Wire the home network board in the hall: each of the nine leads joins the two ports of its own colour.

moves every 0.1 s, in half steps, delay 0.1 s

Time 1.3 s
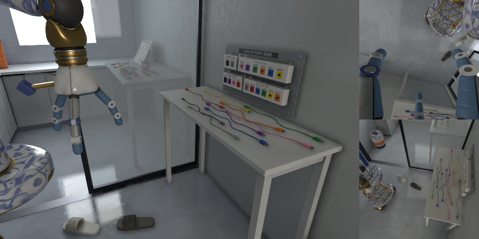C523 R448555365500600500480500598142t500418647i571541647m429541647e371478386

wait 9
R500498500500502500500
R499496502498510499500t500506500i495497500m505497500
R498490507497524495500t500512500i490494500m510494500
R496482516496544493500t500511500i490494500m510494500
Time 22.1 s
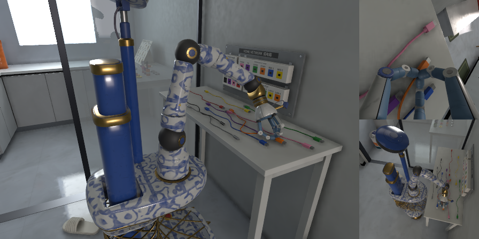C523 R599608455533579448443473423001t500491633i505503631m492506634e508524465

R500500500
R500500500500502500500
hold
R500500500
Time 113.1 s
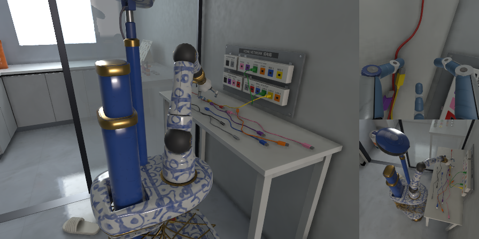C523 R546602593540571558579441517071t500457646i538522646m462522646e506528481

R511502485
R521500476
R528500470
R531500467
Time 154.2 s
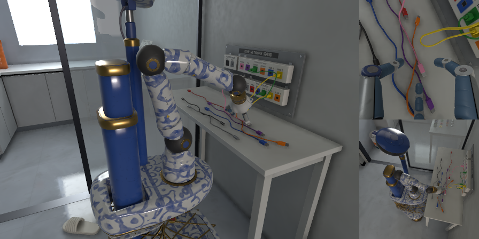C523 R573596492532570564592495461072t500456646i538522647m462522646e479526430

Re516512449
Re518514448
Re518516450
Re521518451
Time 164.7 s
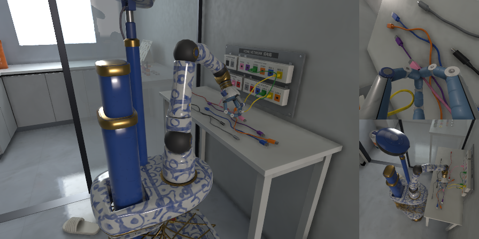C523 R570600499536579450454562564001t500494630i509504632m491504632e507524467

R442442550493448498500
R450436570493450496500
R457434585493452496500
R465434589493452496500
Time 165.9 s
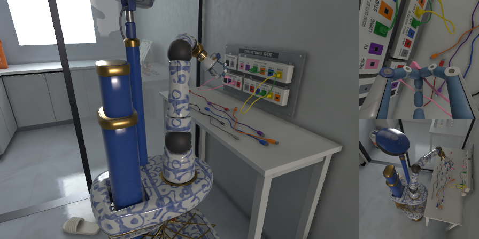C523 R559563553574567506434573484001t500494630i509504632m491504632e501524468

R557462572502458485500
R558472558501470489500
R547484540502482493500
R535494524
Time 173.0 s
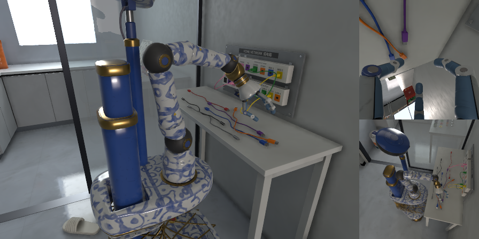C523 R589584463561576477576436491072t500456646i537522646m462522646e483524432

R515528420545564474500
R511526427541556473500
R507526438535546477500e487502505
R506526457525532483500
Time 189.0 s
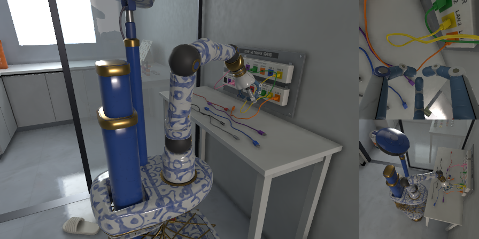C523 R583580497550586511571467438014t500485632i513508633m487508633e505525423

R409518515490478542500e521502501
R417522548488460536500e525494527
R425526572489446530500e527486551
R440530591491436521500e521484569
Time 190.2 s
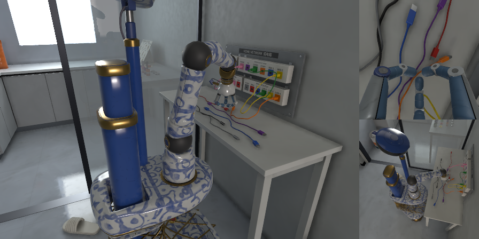C523 R561598530508592538594480529013t500486632i513507633m488508633e517524436

R547522523534492496500
R534516514524500498500
R522508507516504498500
R513504503
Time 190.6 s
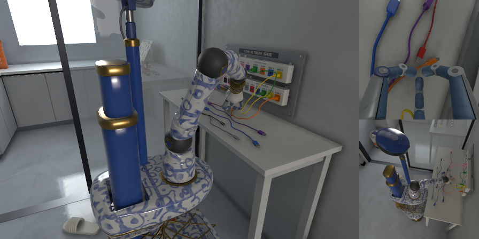C523 R570603535506581558590471532013t500486632i513507633m488508633e528528431

R506502500504502499500
R502500501
hold
hold
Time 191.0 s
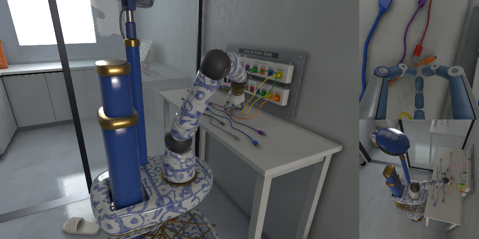C523 R572603536507579561591469529013t500486632i513507633m488508633e530529429

R499500502500506500500t500499500m499500500
R500502506500514500500
R497506513500524500500
R496510516500532500500
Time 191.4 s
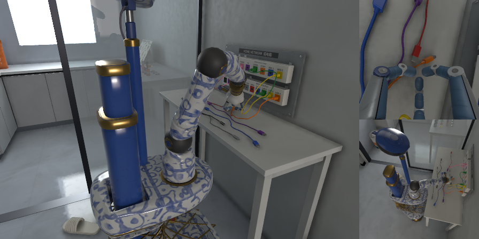C523 R572604537511579561593469522014t500485632i513507633m487508633e527528431

R494514518500534500500
R496518516500532500500
R498520509500522500500
R499516504500510500500
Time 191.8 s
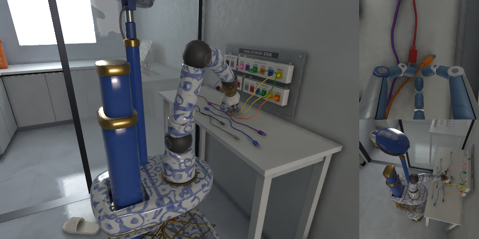C523 R571607540525579556595469500014t500485632i513507633m487508633e516523442

R500510502
hold
R500504500t500500501
hold
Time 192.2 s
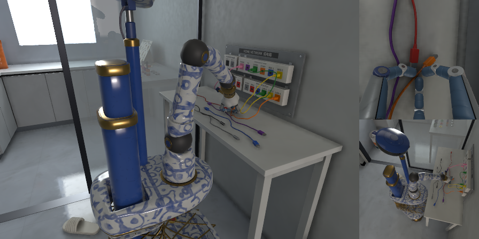C523 R571609540526579556595470498014t500485632i513507633m487508633e514523445

hold
R500502502500500498500
Rt500499502
hold
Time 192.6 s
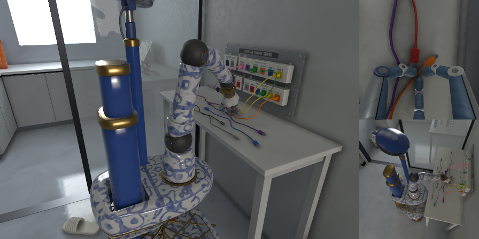C523 R571609540526579556595470498014t500486632i513507633m487508633e514523445

Rt500497502i501501500m499501500
R504504507t500496501
R508504515t500495501
R509504520i501501500m499500500
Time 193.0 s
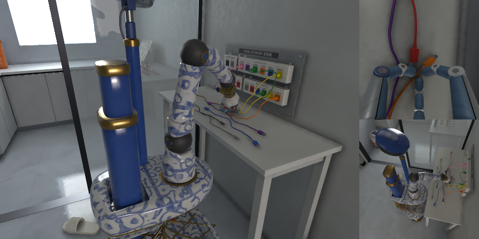C523 R572609541526579556595470498016t500485632i514508633m486508633e514523446

R509504520
R510504522
R509506520
R508506515
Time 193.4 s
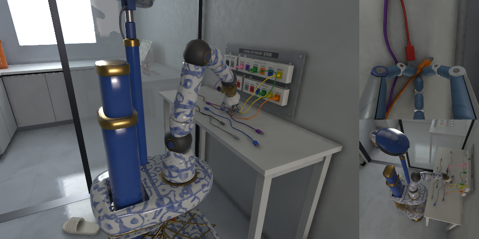C523 R574608545526579556595470498018t500482632i514508633m486508633e516523449

R504506507
hold
hold
R501506506t500501501i498499500m502499500
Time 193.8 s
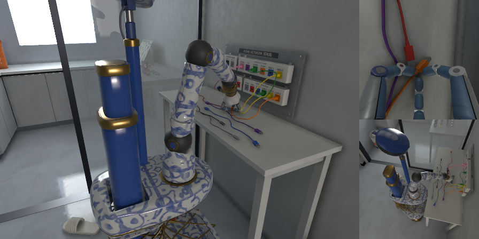C523 R574608546526579556595470498018t500482633i515508633m485508633e518523450

R502508510t500506501i495497500m505497500
R501510512t500506500
R502508510t500505500i498499499m505497499
R503510505t500499500i500499500m505497500
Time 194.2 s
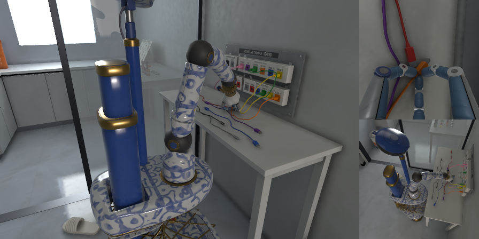C523 R574608548526579556595470498010t500487633i512508633m490506633e519524451

Rt500500499i499499499m501500499
R502506500t500503498i495496497m504497496
R502502500m504498496
R502494500
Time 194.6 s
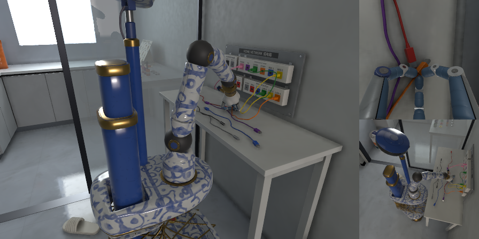C523 R574609548526579556595470498009t500487632i512507632m491506633e519524451

R500486500i496498498
R493478496t500504498i496498498m505496496
R485472491t500504498i496498498m506496495
R488476493t500505498i496498498m507495495
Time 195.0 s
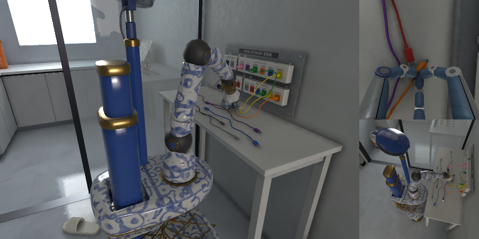C523 R573605548527579556595469498005t500488632i508505630m491506632e516523451

R493484496t500505497i496498498m507495495
Rt500505497
hold
Rt500505497
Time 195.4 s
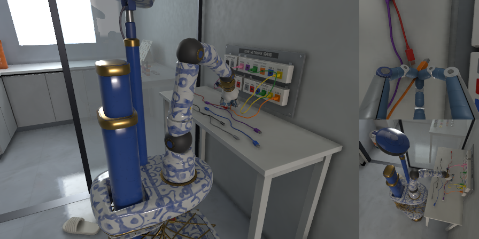C523 R572602547527579556595469498002t500489632i506503629m492506632e510522451

R500498500
hold
hold
R487494499497498505500
R475486498493494512500
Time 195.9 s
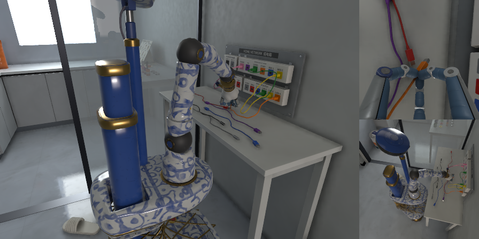C523 R572602547527579556595469498002t500490632i506503629m492506632e510522451

R453472495487490522500
R434456490483488529500t500506497i496498498m508494494
R426434484479490532500t500506496i495498497m509493493
R429416479480494534500t500507495i494497496m510492492e507502488
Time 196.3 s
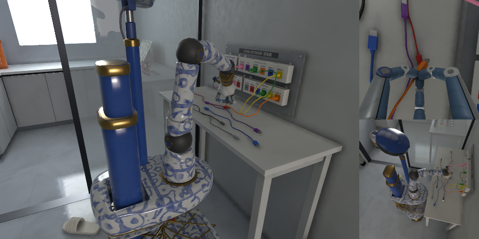C523 R562597546512586550598483506002t500490632i506503629m492506632e510522449

R452402473489502538500t500508495m511492491e516504482
R483394465500508539500i494497496e525504475
R518402448503504538500e531506482
R545418433502496534500e549512483
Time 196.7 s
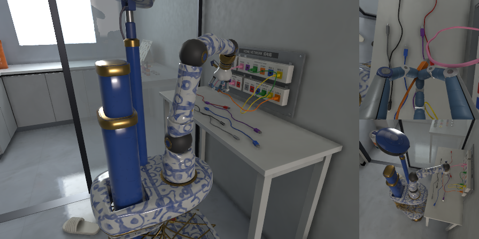C523 R552577540489590543599509506001t500490632i505503629m492506633e513523445

R566452419498486525500e580522474
R577482413497480519500e597532467
R575492430503498522500e578532466
R566490452511524526500
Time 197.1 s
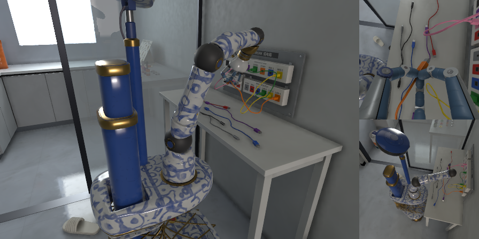C523 R563565524469586542595527514001t500490632i505503629m492506633e528527439

R549484475516540529500t500507496i495497497m510492493
R535480491519546528500t500506496i496498497m509493493
R525478502521548526500t500507495i495497496m510492492
R520480507522548523500t500508495i493496496m511492491
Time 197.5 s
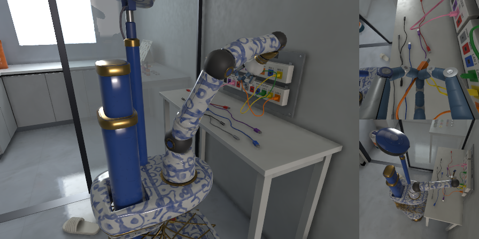C523 R574562518465573558589546496001t500490633i505503630m493506633e532530433

R515480511524546521500t500506496i496498497m509493493
R513480511525546518500i495498497
R512480514525544516500t500508495i494497496m510492492
R512482514525544516500t500508494i493496495m511491490
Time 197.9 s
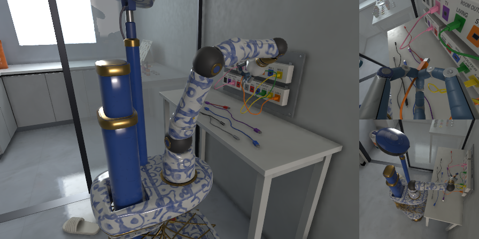C523 R578557521479557580575562476001t500490633i505503630m493506633e522527429

R512484514526542514500t500509494m512491490
R512484516528542512500
R515484517530540511500
R515488517531540509500
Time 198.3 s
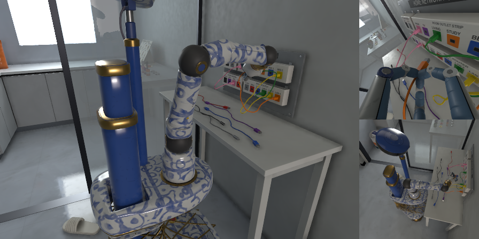C523 R582553525501539592558575468001t500490633i505503630m493506634e511526424

R517492518531540507500
R519494520530538505500
R521502517523530502500
R517502512518522499500e586564423
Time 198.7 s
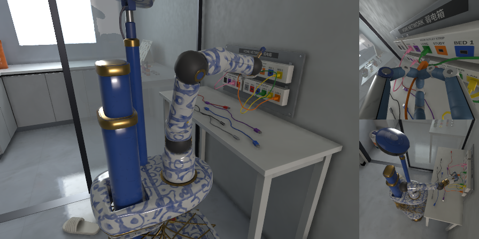C523 R586550529526519595544585471001t500490633i505503630m493506634e511530414

R517508510514518499500e653618402
R521522511509512502500e671638426
R522530513505508503500e632612469
R511520512t500508494m511492491
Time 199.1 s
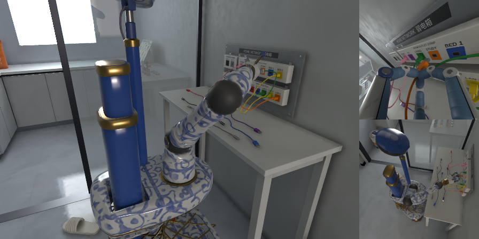C523 R591552531539509592540588474001t500490633i505503630m493506634e537550397

R505506505t500507496i495498497m509493493
R502502501
hold
Rt500507495
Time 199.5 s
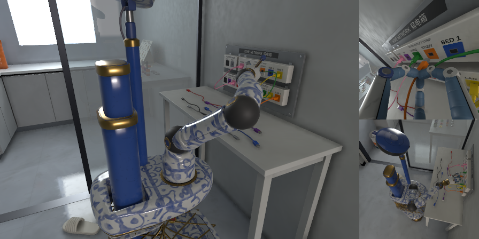C523 R592555533540509591539588474001t500491633i505503630m493506634e545557397

hold
hold
R507500504500498502500
R512500507
R515500509500498502500
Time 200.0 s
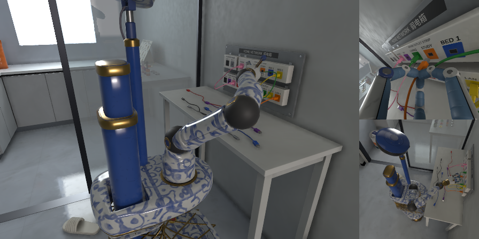C523 R593555533540509591539589474001t500491633i505503631m493506634e545557397

R515500509
R517500508
R516500506
R512500505
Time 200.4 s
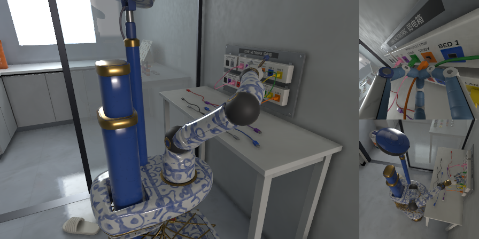C523 R596555535539509592538589475001t500491633i505503631m493507634e546555400

R507500504
R507500502500500500500t500508495i494497496m511492492
Rt500508494i493496495m512491490
R504500501t500509493i492495494
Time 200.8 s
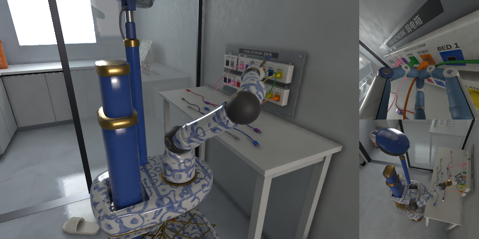C523 R597555536538509592538589475001t500491633i505503630m493506634e547555401

Rm513491489
hold
R507500504
R512502505
R514502507
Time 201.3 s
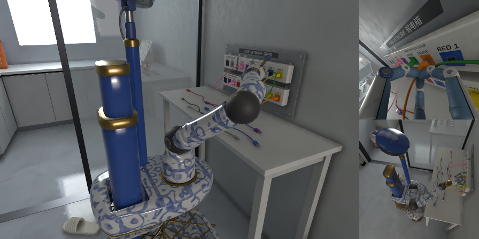C523 R598555536538509592538589475001t500490633i505503630m493506634e547555401

R516500506
R517502508
R518502508
R521502509
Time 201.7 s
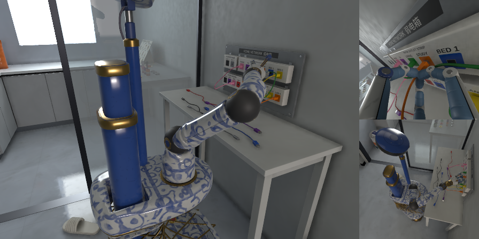C523 R599555536538509592539589475001t500490633i505502630m492506634e547554402

R521502511
R521504511
R524504513
hold
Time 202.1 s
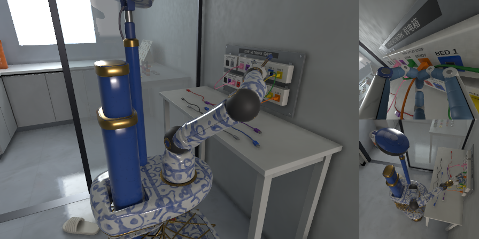C523 R600555537538509592539589476001t500490632i504502629m492506633e548554403

R519504512
R512504507
R505504503
R502504501
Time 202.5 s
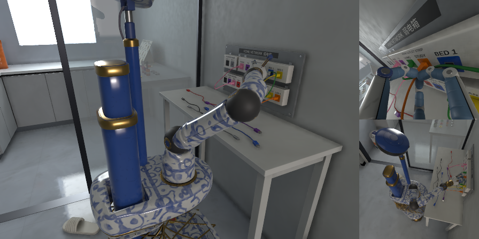C523 R600555537538509592539589476001t500490632i504502628m491506633e548554403

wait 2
R503502503i494497496m513491490
Rt500507496i497499498m509494492
R500502502t500500498i503502501m502498496
R500502500t500496500i508505503m496501499
R496500493t500496500i509506503m495502499
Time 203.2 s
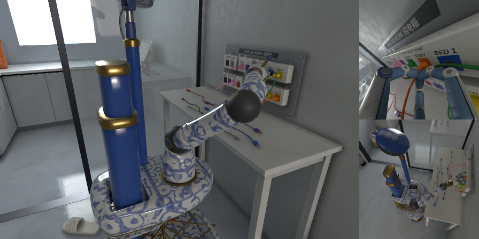C523 R600555536539509592538589475001t500489633i505502629m492506633e547554402

R492498484t500496500i509506504
R493496471t500498500i507504503
R494496460i505503502m499500500
R489494457495498497500
